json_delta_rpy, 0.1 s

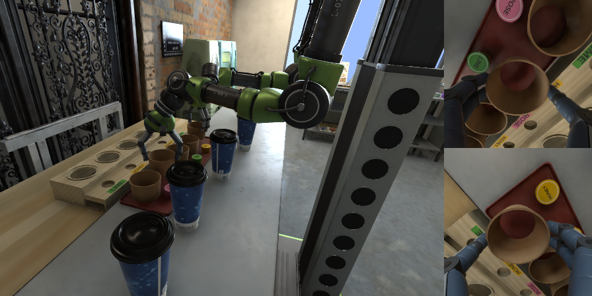R 494 -154 83, 0 0 -100, -86 51 0, 79, tips 0 -49 145, 12 47 147, -12 47 147. L 498 159 84, 0 0 -100, 87 49 0, 79, tips 0 48 146, 12 -48 147, -12 -48 147. Base. Camera 166 746 438, 20 -88 -43, -96 -26 7

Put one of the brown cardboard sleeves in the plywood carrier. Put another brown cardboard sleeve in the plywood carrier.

{"right": {"position": {"x": 20.9, "y": -1.5, "z": 4.4}, "grip": 0.51}, "left": {"position": {"x": 21.0, "y": 0.4, "z": 4.4}, "grip": 0.51}}
